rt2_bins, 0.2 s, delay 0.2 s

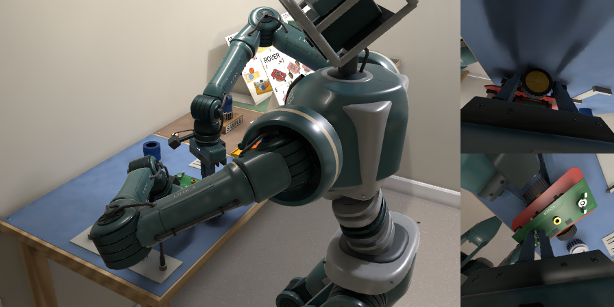R 352 36 98, 1 0 -100, 90 -44 1, 11. L 400 103 33, 0 -54 -84, 100 0 -1, 66. Base. Camera -257 911 745, 47 -75 -47, -85 -52 0

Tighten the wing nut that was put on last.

0 128 128 128 129 128 37 254 128 128 128 128 128 128 103 128 128 128
